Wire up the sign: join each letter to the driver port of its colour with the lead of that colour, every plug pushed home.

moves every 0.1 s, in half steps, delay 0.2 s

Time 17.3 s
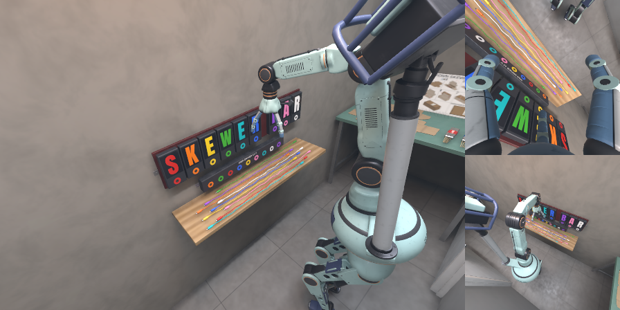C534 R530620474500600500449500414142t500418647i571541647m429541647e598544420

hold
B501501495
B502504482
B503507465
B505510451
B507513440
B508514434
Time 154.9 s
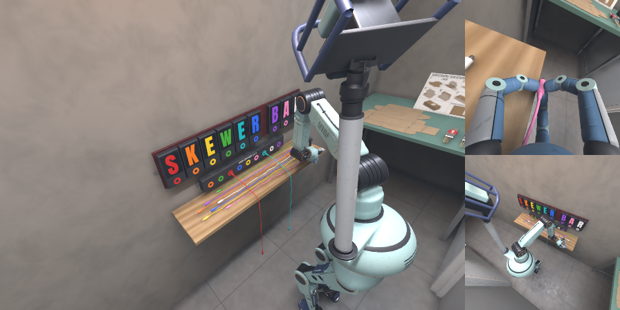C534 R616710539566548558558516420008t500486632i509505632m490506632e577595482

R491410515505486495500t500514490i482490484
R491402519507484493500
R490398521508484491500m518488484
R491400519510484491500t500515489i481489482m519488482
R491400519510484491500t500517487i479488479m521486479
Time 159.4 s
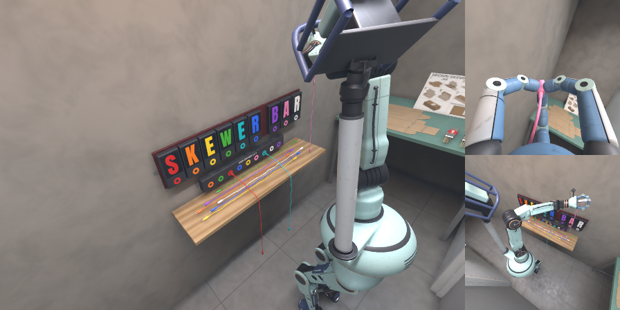C534 R606538555545477587589521460006t500487632i508505632m491505632e595543415

R476498447504506503500m517487483
R469498428506508503500
R465498417505506505500t500515487i482489483m518486481
R462496413505506505500t500517486i480488481m521485478
R462496413505506507500t500519484i478487478m523484475
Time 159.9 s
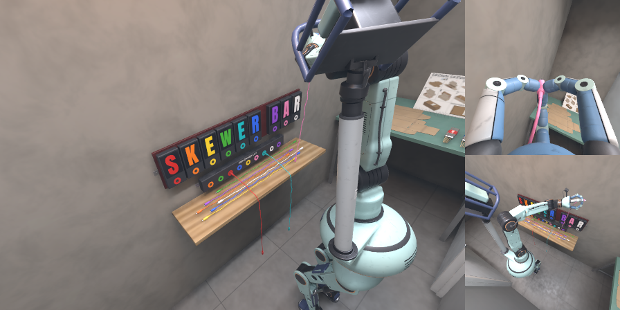C534 R600538541548475584587525457006t500487632i508505632m491505632e597542408

R462498413505504509500t500520483i477486476m524484473
R462498411505504509500
R464496413503502509500
R462496411500498510500
R464496411500496512500t500521483i475485472m526485472
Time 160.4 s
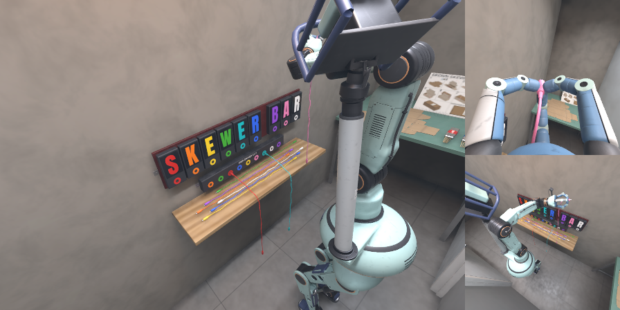C534 R590537519553475581584532455006t500487632i508505632m490505632e606542396

R464496411500494514500
R462496411497490516500
R464496415495486517500
R467500421493484517500
R470520438492486509500
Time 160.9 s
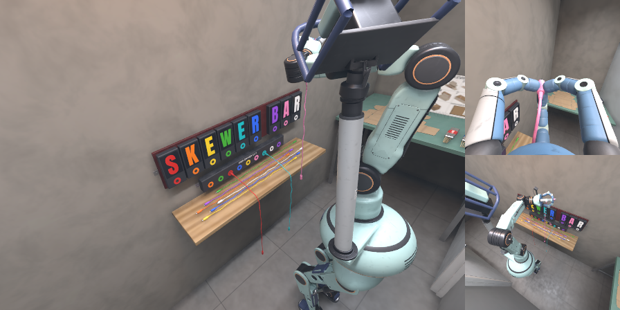C534 R579536492550483585582542461006t500487632i508505632m490505632e622543395

R472544463492494499500
R471570489494502489500
R472594508495506479500
R477604516496508475500
R479604519496508475500
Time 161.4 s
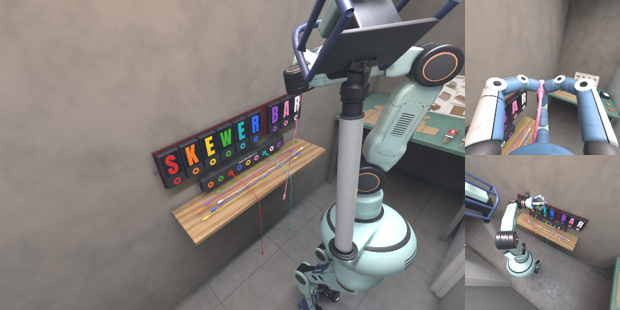C534 R571548481544488589584540464006t500487632i508505632m490505632e628545402

R476606520494508475500
R476608520492506474500
R479606519492504476500
R479608519492504476500
R477606518492502476500
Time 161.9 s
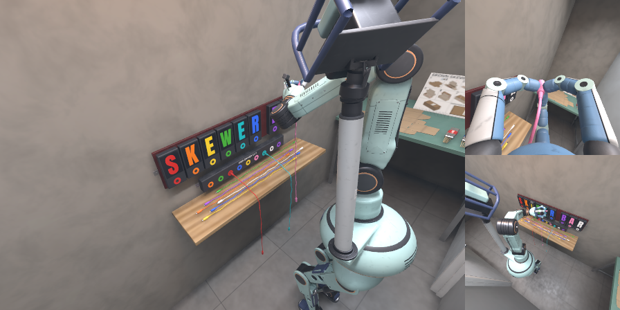C534 R565574486546481587588519457006t500487632i508505632m490505632e608542407

R477606518491502478500
R479606519491502480500
R479604519491502482500
R479606519492500485500
R477606518494500487500
